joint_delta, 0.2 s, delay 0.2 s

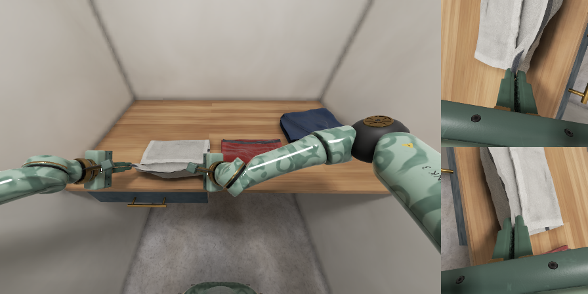R joints 93 17 -112 113 36 -61 42, 482 73 890, 57 53 -63, 74 0 67, 3. L joints 66 85 -80 123 58 -37 -30, 489 339 895, 65 -26 -71, -74 1 -68, 4. Torso joints 289. Base. Head 0 46. Camera 167 0 1325, 70 0 -72, 0 -100 0

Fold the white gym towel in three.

R547497498465599583444498 L546466516458690400420499 B500500500
